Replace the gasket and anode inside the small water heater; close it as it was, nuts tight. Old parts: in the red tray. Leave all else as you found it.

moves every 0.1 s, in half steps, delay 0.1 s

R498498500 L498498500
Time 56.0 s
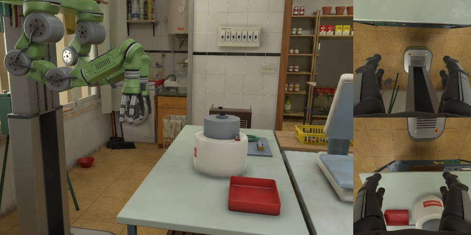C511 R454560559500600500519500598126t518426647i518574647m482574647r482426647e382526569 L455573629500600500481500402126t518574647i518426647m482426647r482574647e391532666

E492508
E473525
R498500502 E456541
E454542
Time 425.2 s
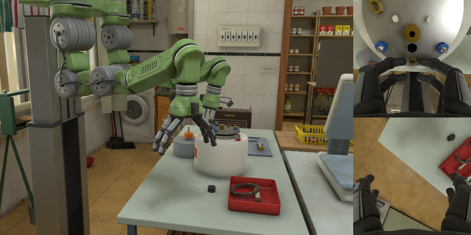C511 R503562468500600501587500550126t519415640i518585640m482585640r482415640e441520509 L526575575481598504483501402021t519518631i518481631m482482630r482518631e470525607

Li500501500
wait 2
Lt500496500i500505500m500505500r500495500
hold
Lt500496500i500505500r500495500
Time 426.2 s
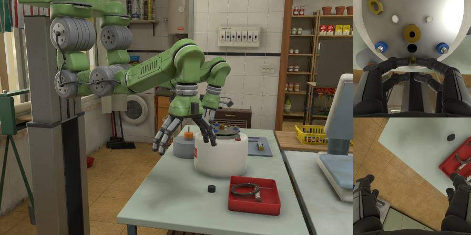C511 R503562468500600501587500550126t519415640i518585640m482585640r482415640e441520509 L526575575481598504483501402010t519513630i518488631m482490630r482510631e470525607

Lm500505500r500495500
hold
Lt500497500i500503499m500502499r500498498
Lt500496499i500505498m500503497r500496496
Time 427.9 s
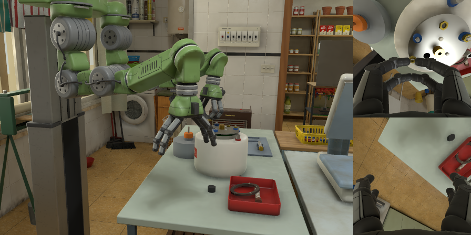C511 R503562468500600501587500550126t519415640i518585640m482585640r482415640e441520509 L529568578488598486577500437007t519512630i518489631m482493630r482505631e468529613

L505498514500392500500i500507496r500494496
L505500514500392500500t500495497m500507496r500493496
L505500514500392500500
L505498514500392500500
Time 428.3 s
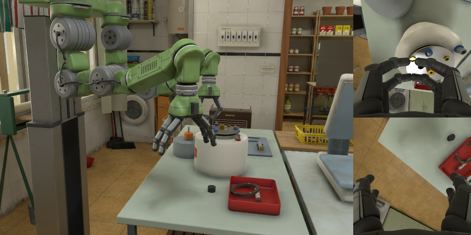C511 R503562468500600501587500550126t519415640i518585640m482585640r482415640e441520509 L531568581504598482598500521007t519512631i518489631m482494630r482505630e464542616

L505498512500392500500
L505498512500392500500
L505498512500392500500
L505498510500392500500
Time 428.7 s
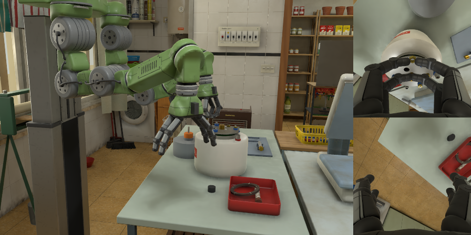C511 R503562468500600501587500550126t519415640i518585640m482585640r482415640e441520509 L533567584516598490553500585007t519512631i518489631m482494630r482505630e462547615

L507498511500392500500
L507498511500392500500
L507498511500392500500
L505498512500392498500
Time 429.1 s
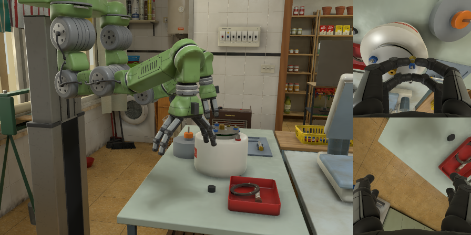C511 R503562468500600501587500550126t519415640i518585640m482585640r482415640e441520509 L535567586518598503486499599007t519512631i518489631m482494630r482505630e462545613

L505498512500392498500
L507498513500390498500
L509496513500392498500
L509496513500394498500
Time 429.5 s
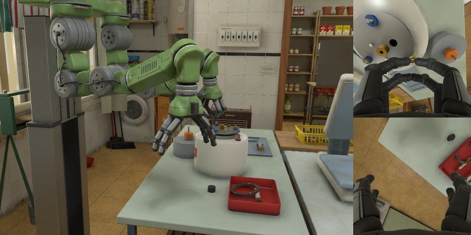C511 R503562468500600501587500550126t519415640i518585640m482585640r482415640e441520509 L537567589510598517414500551007t519512631i518489631m482494630r482505630e466535610

L507498513500398500500
L505498514500408500500
L503498512500426498500
L501498510500444498500
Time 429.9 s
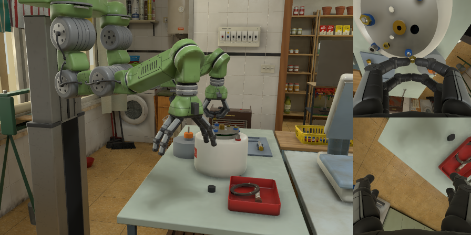C511 R503562468500600501587500550126t519415640i518585640m482585640r482415640e441520509 L538567591498598520400499492007t519512631i518489631m482494630r482505630e471527609

L501498506498466498500
L498498502498484498500
Le500474502
L498498502
